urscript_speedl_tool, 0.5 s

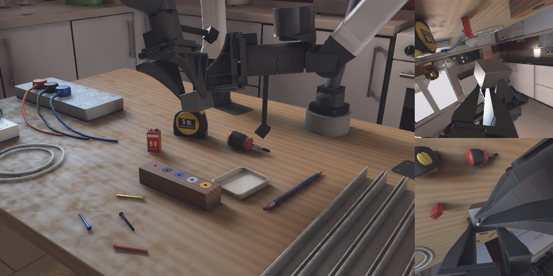R -26 241 766, 22 90 -37, 83 -37 -41, 40. L -14 234 785, -99 9 7, -10 -42 -90, 13. Camera 377, 0 39 92, 100 0 0

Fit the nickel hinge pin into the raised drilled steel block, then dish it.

speedl(in_tool([0.000, 0.001, 0.000, 0.00, 0.00, 0.00]), a=5) # right
rq_move(154) # right
speedl(in_tool([-0.017, 0.029, -0.141, 0.08, 0.14, 0.00]), a=5) # left
rq_move(211) # left
